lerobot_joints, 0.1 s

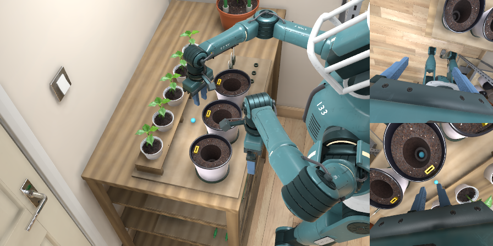R joints 91 22 -85 77 -90 96 -98, 531 -90 1009, -1 0 -100, 45 89 0, 28. L joints 162 43 -133 133 -44 74 -118, 280 178 1125, 0 0 -100, -1 -100 0, 110. Torso joints 405. Base. Camera 177 839 2111, 27 -57 -78, -95 -29 -11
{"right_j1.pos": 91.0, "right_j2.pos": 21.5, "right_j3.pos": -84.7, "right_j4.pos": 76.7, "right_j5.pos": -90.0, "right_j6.pos": 95.8, "right_j7.pos": -98.1, "right_grip.pos": 25, "left_j1.pos": 162.3, "left_j2.pos": 43.5, "left_j3.pos": -133.0, "left_j4.pos": 132.8, "left_j5.pos": -43.9, "left_j6.pos": 74.5, "left_j7.pos": -117.5, "left_grip.pos": 100, "t1.pos": 405.4, "forward.pos": 0.0, "left.pos": 0.0, "turn_left.pos": 0.0}

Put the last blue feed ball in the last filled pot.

{"right_j1.pos": 89.7, "right_j2.pos": 18.3, "right_j3.pos": -85.8, "right_j4.pos": 66.3, "right_j5.pos": -91.9, "right_j6.pos": 93.7, "right_j7.pos": -90.8, "right_grip.pos": 25, "left_j1.pos": 162.3, "left_j2.pos": 43.5, "left_j3.pos": -133.0, "left_j4.pos": 132.8, "left_j5.pos": -43.9, "left_j6.pos": 74.5, "left_j7.pos": -117.6, "left_grip.pos": 100, "t1.pos": 405.4, "forward.pos": 0.0, "left.pos": 0.1, "turn_left.pos": 0.0}
